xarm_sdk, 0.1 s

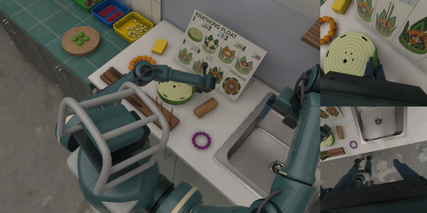R 371 -305 1456, 0 0 -100, 0 -100 0, 110. L 633 129 974, 30 48 -83, 49 -82 -30, 5. Base. Camera -86 -271 2109, 38 34 -86, 66 -75 0
right.set_servo_cartesian([370.9, -305.1, 1456.1, -180.0, 0.0, 0.0])
right.set_gripper_position(850)
left.set_servo_cartesian([632.5, 128.8, 973.9, -160.3, -28.8, 20.9])
left.set_gripper_position(39)
base.move(0.0, 0.0, 0.0)

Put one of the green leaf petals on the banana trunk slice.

right.set_servo_cartesian([371.3, -305.2, 1455.9, -180.0, 0.0, 0.0])
left.set_gripper_position(0)
base.move(0.0, 0.1, 0.0)
